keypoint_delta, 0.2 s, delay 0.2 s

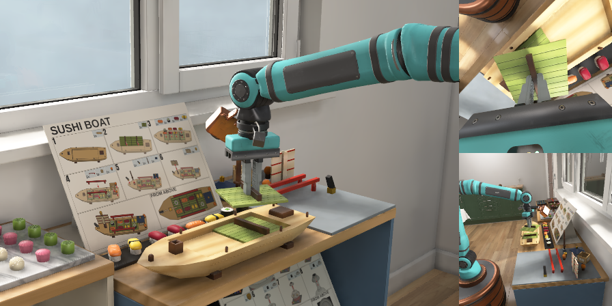R 58 463 1460, 1 100 0, -94 1 -34, 9. Camera 596, 1 25 97, 100 -2 0

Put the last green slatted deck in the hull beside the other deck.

R426531413489500506508500493
